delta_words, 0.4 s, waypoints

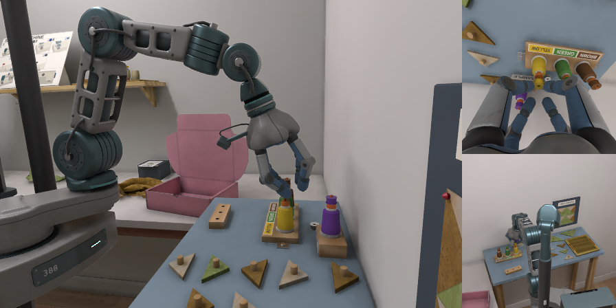R 118 188 597, 36 93 -3, 71 -25 66, 28, tips 0 -25 157, 24 0 157, 0 22 156, -23 0 156. Base. Camera 301, -1 20 98, 100 5 0

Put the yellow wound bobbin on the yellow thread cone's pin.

R down 11 close 3t500503498i495500499m500500500r500500500 B500500500
